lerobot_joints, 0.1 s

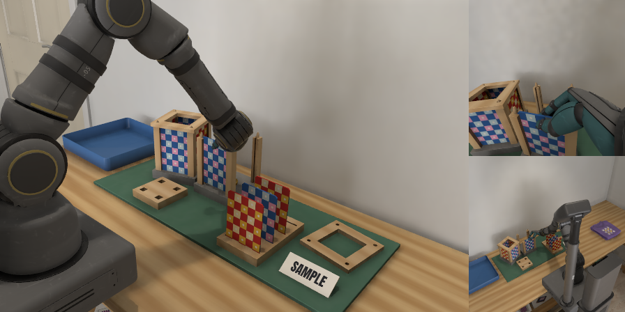R joints 8 32 -8 113 -81 -48 107, 540 49 157, 6 77 -64, 100 -8 -1, 0, tips 13 32 104, 18 43 106, 3 45 105. Torso joints 574. Base. Camera -167 -582 559, 71 58 -41, 64 -77 3
{"j1.pos": 7.5, "j2.pos": 31.7, "j3.pos": -7.9, "j4.pos": 112.7, "j5.pos": -80.6, "j6.pos": -48.5, "j7.pos": 107.5, "grip.pos": 0, "thumb_x.pos": 13.2, "thumb_y.pos": 32.4, "thumb_z.pos": 104.4, "index_x.pos": 17.9, "index_y.pos": 43.3, "index_z.pos": 105.8, "middle_x.pos": 3.5, "middle_y.pos": 44.8, "middle_z.pos": 104.6, "t1.pos": 573.9, "forward.pos": 0.0, "left.pos": 0.0, "turn_left.pos": 0.0}

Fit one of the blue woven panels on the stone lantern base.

{"j1.pos": 7.6, "j2.pos": 32.9, "j3.pos": -7.7, "j4.pos": 112.4, "j5.pos": -79.6, "j6.pos": -48.5, "j7.pos": 106.2, "grip.pos": 1, "thumb_x.pos": 14.8, "thumb_y.pos": 41.2, "thumb_z.pos": 101.5, "index_x.pos": 17.2, "index_y.pos": 36.9, "index_z.pos": 103.5, "middle_x.pos": 3.7, "middle_y.pos": 42.9, "middle_z.pos": 103.3, "t1.pos": 573.9, "forward.pos": 0.2, "left.pos": 0.2, "turn_left.pos": 0.0}
